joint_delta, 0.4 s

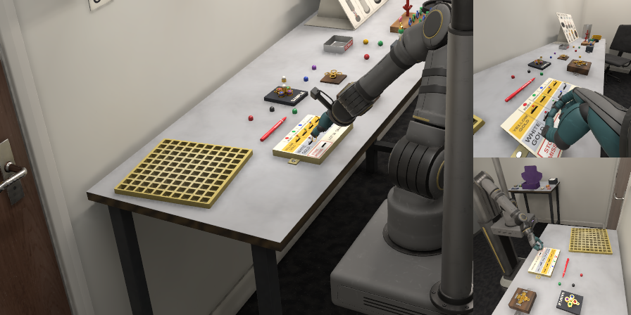R joints 102 31 64 130 47 -18 -6, 429 -268 906, 64 23 -73, 15 -97 -18, 0, tips 15 31 90, 16 45 92, 6 37 57. Torso joints 526. Base. Camera -373 1238 1844, 49 -71 -50, -85 -51 -11

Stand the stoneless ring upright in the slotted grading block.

R624706542541174360551500t501503499i501498499m500500500 B500500500
